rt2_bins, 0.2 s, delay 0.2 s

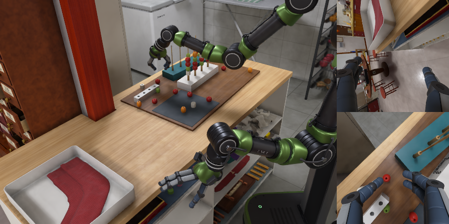R 671 -551 110, -1 -36 -93, -99 -13 6, 41, tips 0 -29 145, 12 29 146, -12 29 146. L 593 352 103, 78 20 -60, -58 -15 -80, 126, tips 0 75 145, 12 -74 147, -12 -74 147. Base. Camera 581 1011 861, 3 -83 -56, -100 0 -6

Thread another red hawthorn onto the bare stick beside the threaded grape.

0 128 128 126 128 128 128 171 128 128 128 128 128 128 128 128 128 128 128 128 128 128 128 0 128 128 128 128 128 128 128 128 128 128 128 128
